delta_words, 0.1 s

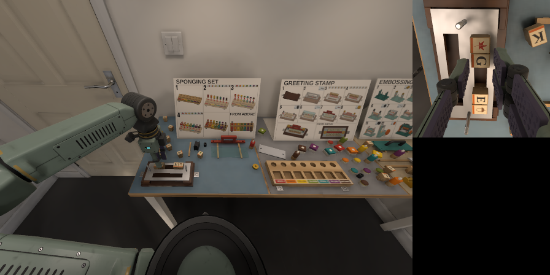R -188 461 322, -1 100 -3, 0 3 100, 27. Base. Head 0 46. Camera 539, 0 72 70, 100 0 0

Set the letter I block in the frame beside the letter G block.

R right 2 up 24 away 14 cw 6 open 8
